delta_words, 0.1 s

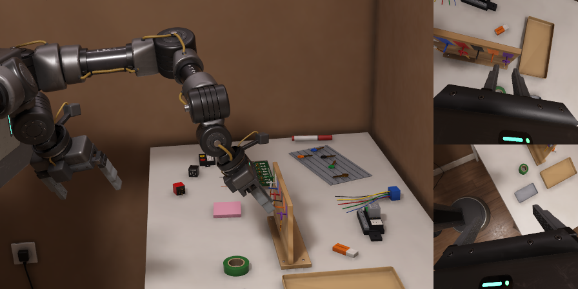R -276 594 1260, 31 86 41, 95 -24 -22, 110. L 82 763 1489, 56 83 3, 7 0 -100, 28. Base. Camera 930, -2 38 93, 100 5 0

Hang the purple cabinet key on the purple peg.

R right 0 L left 27 up 28 near 1 tipaway 0 open 40 B500500500
